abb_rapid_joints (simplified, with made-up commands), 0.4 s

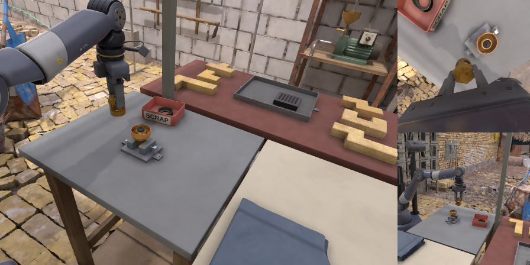R joints -41 41 33 0 106 -151, 471 362 149, 0 0 -100, 21 -98 0, 42. Torso joints 278. Base. Camera 390 -309 500, 39 72 -57, 91 -42 8
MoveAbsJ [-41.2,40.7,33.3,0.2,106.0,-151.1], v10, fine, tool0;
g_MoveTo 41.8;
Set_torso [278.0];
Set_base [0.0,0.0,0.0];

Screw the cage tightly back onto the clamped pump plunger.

MoveAbsJ [-34.0,40.3,33.3,0.2,106.5,-158.3], v200, fine, tool0;
g_MoveTo 30.0;
Set_base [0.0,-0.2,0.0];
